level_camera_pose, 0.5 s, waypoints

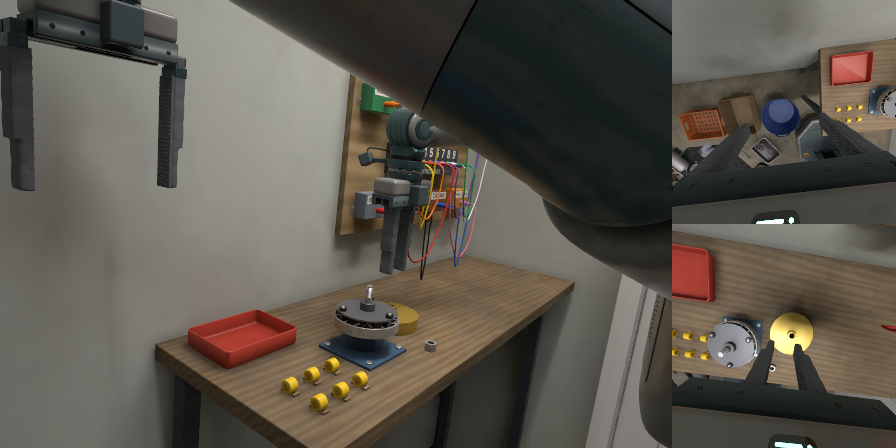R 131 222 848, -1 100 0, 64 0 76, 36. L -228 56 458, 0 100 0, 62 0 78, 128. Base. Camera 349, 2 18 98, 100 -9 0
R533556462499600500564500576036 L443514364500600500562500578128 B500500500

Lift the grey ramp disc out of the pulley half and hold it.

R520552436500600500564500576039
